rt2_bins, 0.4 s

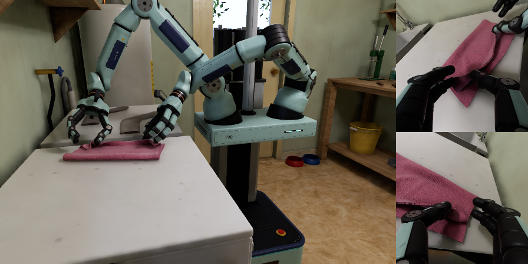R 252 -728 49, 81 -13 -58, 6 -95 30, 45, tips 0 -35 177, 15 33 178, -15 33 178. L 285 -511 48, 55 -61 -58, -83 -46 -30, 30, tips 0 28 175, 15 -25 177, -15 -25 178. Camera 1175 -560 346, -92 23 -31, 24 97 -1

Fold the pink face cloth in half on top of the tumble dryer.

0 122 128 164 137 127 122 155 128 125 128 128 130 128 128 131 128 124 130 147 123 135 102 155 128 135 128 128 120 128 128 121 128
